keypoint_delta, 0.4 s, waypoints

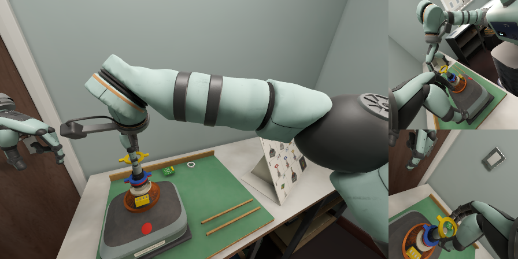R -154 202 281, 0 100 0, -43 0 90, 41, tips 13 11 104, 20 65 105, 5 64 105. L -322 179 222, 5 99 -16, -96 0 -30, 33, tips 13 -8 104, 12 -71 105, 5 -37 62. Base. Head -2 7. Camera 1266, 1 41 91, 100 -1 0

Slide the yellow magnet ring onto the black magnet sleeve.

R500537500493500513506500487t499513498i499494499m501492499 L500500500496500499505500502t500501500i500500500m500500500 B500500500 E500500
